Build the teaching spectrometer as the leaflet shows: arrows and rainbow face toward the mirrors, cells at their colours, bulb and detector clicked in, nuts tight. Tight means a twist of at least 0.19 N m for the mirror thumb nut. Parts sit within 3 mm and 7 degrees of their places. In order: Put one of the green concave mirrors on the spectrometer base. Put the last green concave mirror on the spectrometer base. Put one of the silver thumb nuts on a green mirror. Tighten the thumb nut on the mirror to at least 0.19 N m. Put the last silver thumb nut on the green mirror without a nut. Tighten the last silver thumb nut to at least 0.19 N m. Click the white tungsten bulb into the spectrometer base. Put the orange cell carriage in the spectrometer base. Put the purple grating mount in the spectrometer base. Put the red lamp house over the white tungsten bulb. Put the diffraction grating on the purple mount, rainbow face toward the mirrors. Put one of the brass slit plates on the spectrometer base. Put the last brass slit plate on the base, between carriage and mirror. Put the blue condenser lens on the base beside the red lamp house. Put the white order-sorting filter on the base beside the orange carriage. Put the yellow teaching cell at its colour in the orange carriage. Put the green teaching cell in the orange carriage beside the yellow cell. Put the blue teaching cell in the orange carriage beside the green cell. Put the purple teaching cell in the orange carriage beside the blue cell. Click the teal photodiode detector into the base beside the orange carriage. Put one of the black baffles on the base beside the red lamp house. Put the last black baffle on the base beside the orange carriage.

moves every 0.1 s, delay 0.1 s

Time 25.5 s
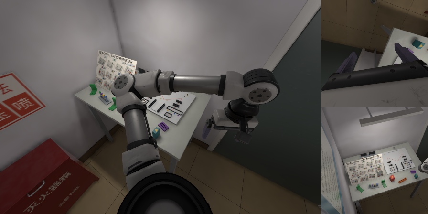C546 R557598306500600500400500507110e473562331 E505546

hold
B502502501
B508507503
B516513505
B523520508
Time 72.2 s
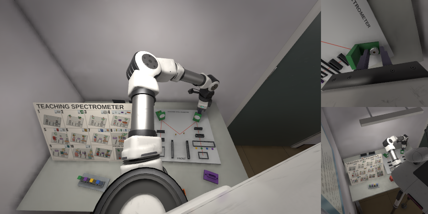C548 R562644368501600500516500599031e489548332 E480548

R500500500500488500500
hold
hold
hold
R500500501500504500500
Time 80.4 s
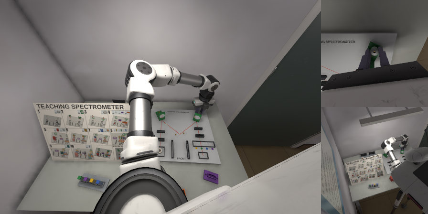C548 R562644368500600500600500498024e483558334 E480548

R500500500500558500500
R500500500500558500500
R500500500500557500500
R500500500500557500500
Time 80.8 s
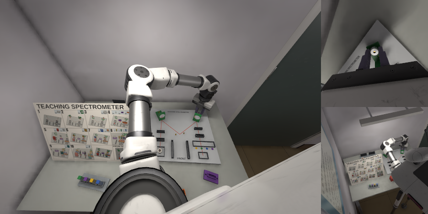C548 R562644368500600500563500423024e482562335 E480548

R500500500500558500500
R500500500500558500500
R500500500500558500500
R500500500500557500500
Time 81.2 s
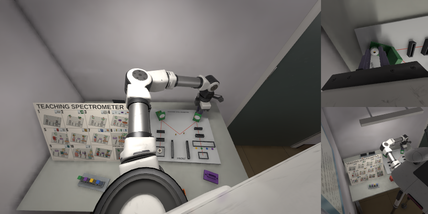C548 R562645368500600500482500402024e481565335 E480548

R500500500500557500500
R500500500500558500500
R500500500500558500500
R500500500500558500500
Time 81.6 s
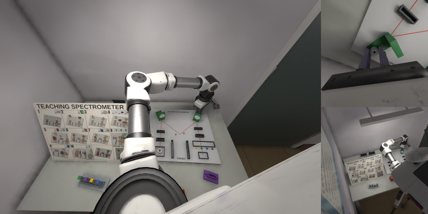C548 R562645368500600500414500450024e480568335 E480548

R500500500500558500500
R500500500500557500500
R501500500500557500500
R501500500500558500500
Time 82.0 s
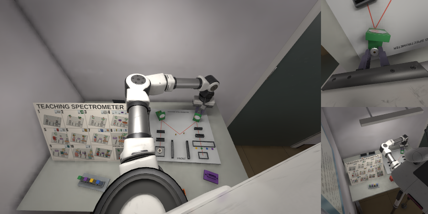C548 R562645368500600500406500533024e480570336 E480548

R500500500500558500500
R500500500500545500500
R501500500500522500500
hold
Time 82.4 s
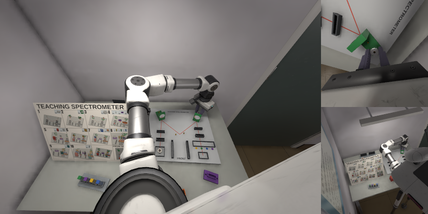C548 R562645368500600500443500582024e479571336 E480548

hold
R501500500500500499510
R501500500500500499507
hold
hold
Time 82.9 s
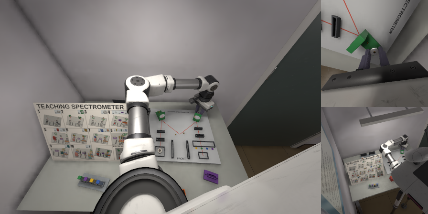C548 R562645368500600500443500582024e479572336 E480548

R500500500
hold
R499500500500496500500
R500500500500476500500
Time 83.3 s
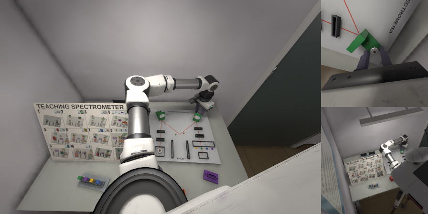C548 R562645368501600500443500582031e479572336 E480548

R500500500500454500500
R500500500500444500500
R500500500499443500500
R500500500499443500500
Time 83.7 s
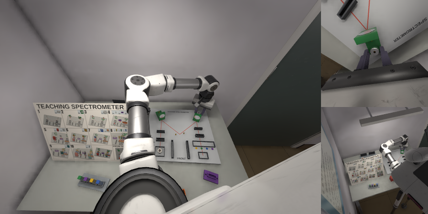C548 R562645368501600500404501529031e479570335 E480548

R500500500500442500500
R500500500500442500500
R500500500500442500500
R500500500499442500500e502490499
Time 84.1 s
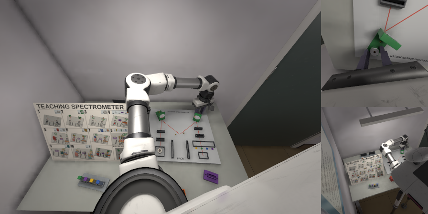C548 R562645368501600500416501446031e480568335 E480548

R500500500499443500500
R500500500500443500500
R500500500500442500500
R500500500500442500500
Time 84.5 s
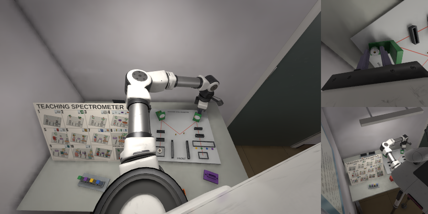C548 R562645368501600500487500401031e481564335 E480548

R500500500500443500500
R500500500500443500500
R500500500500442500500
R500499500500442500500
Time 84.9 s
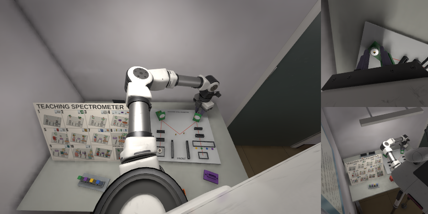C548 R562645368500600500567500426031e482561335 E480548

R500500500500443500500
R500500500500443500500
R500500500500442500500
R500500500499442500500
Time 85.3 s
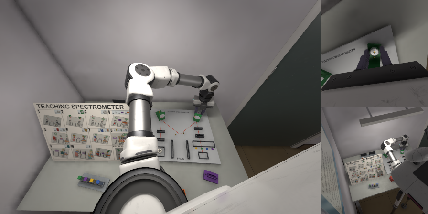C548 R562645368500600501600500502031e484557334 E480548

R500500500500443500500
R500500500500443500500
R499500500500442500500
R500499500500442500500
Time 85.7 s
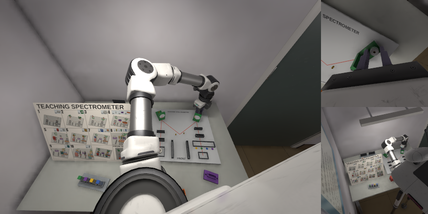C548 R562645368501600500563499578031e486553333 E480548

R500500500500447500484
R500500500500467500500
R500500500500488500500
hold
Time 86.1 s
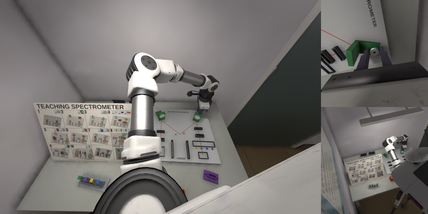C548 R562645368500600501506499600031e487550332 E480548

hold
hold
R500500500500504500500
R500500500500524500500
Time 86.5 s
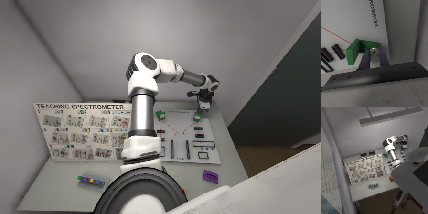C548 R562645368500600500506500600024e487550332 E480548

R500500500500545500500
R500500500500555500500
R500500500500557500500
R500500500500558500500
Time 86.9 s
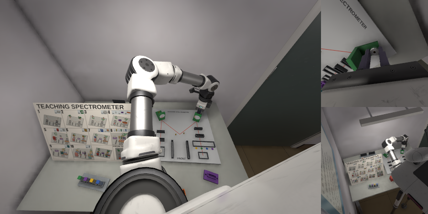C548 R562645368500600500566500575024e485555334 E480548

R500500500500558500500
R500500500500558500500
R500500500500558500500
R500500500500557500500
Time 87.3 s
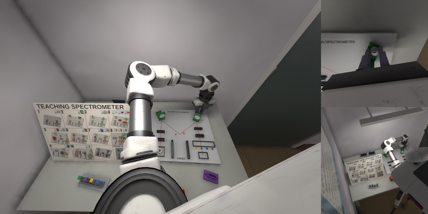C548 R562645368500600500600500498023e483559334 E480548

R500500500500557499500
R500500500500558500500
R500500500500558500500
R500500500500558500500
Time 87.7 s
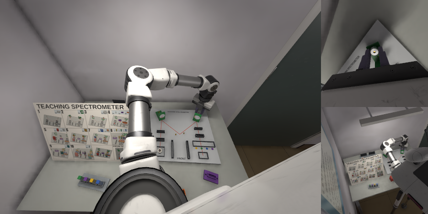C548 R562645368500600500563500422023e481563335 E480548

R500500500500558500500
R500500500500557500500
R500500500500557500500
R500500500500558500500
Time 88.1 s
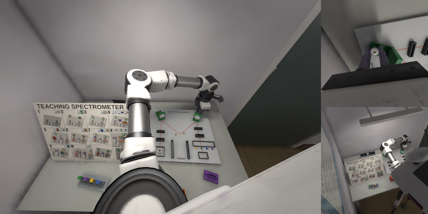C548 R562645368500600500482500402023e480566335 E480548

R501500500500558500500
R501500500500558500500
R500500500500558500500
R500500500500557500500
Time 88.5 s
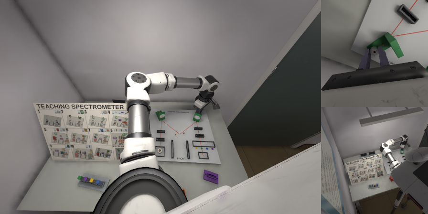C548 R562645368500600500413500450023e480569335 E480548

R500500500500557500500
R501500500500558500500
R501500500500558500500
R500500500500558500500
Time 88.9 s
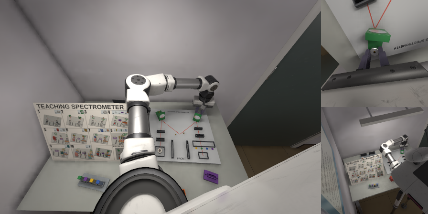C548 R562645368500600500406500533023e479571336 E480548

R500500500500554500500
R500500500500533500500
R501500500500512500500
hold
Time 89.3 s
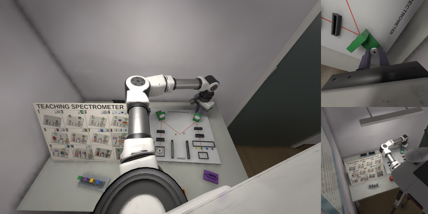C548 R562645368500600500443500582023e479572336 E480548

hold
R500500500500500499510
R500500500500500499508
hold
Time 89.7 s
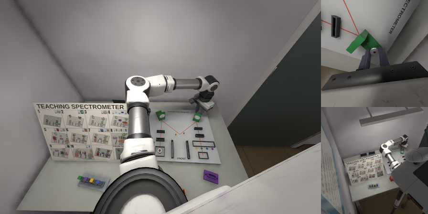C548 R562645368501600500443500582023e479572336 E480548

hold
hold
hold
R500500500500496500500
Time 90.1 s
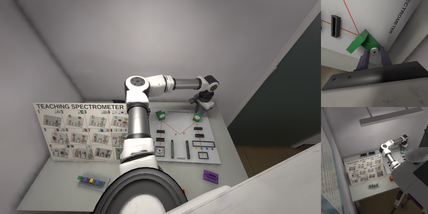C548 R562645368501600500443500582031e479572336 E480548

R500500500500476500500
R500500500500454501500
R500500500500444501500
R500500500500443500500
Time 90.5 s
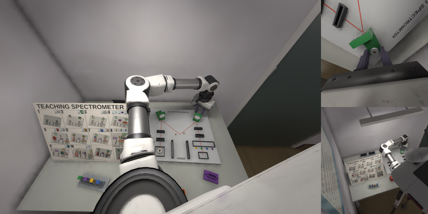C548 R562645368500600500413500549031e480571336 E480548

R500500500500443500500
R500500500500442500500
R500500500500442500500
R500500500500442500500e501491499
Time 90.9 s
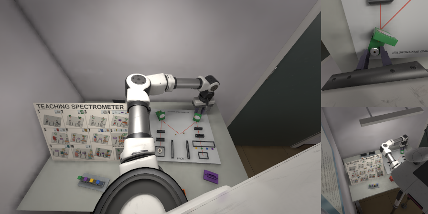C548 R562645368500600500406500465031e480569335 E480548

R500500500500442499500
R500500500500443500500
R500500500499443500500
R500500500500442500500
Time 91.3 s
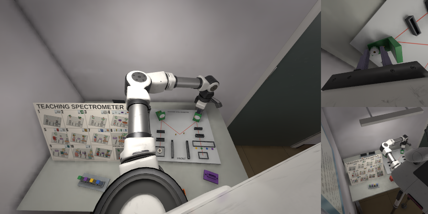C548 R562645368500600500466500406031e481566335 E480548

R500500500500442500500
R500500500500443500500
R500500500500443500500
R500500500500442500500
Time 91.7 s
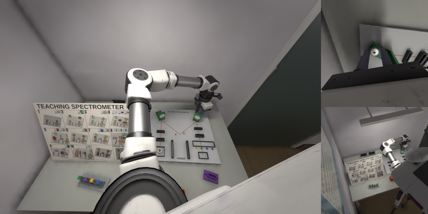C548 R562645368500600500549500413031e482563335 E480548

R500500500500442500500
R500499500500443500500
R500499500500443500500
R500500500500442500500e505488498
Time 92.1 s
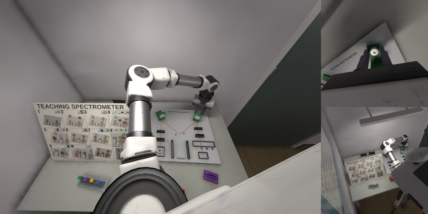C548 R562645368501600500598500481031e483560334 E480548

R500500500500442500500
R500500500500443500500
R500500500500443500500
R499500500499442500500
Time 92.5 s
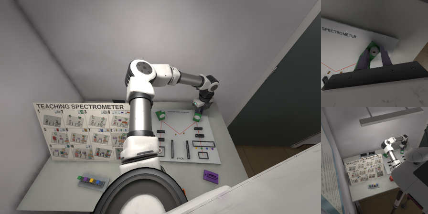C548 R562645368501600500578499562031e485554334 E480548

R500500500500442500500
R500500500500446500483
R500500500500467500500
R500500500500488500500
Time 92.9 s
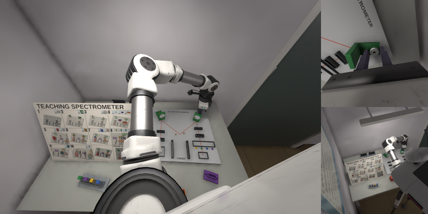C548 R562645368501600500510500600031e487550333 E480548

hold
hold
hold
R500500500500504500500
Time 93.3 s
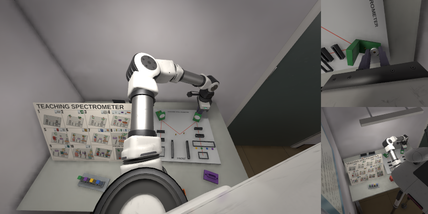C548 R562645368501600500505500600024e487550333 E480548

R500500500500524500500
R500500500500546500500
R500500500500556500500
R500500500500557500500
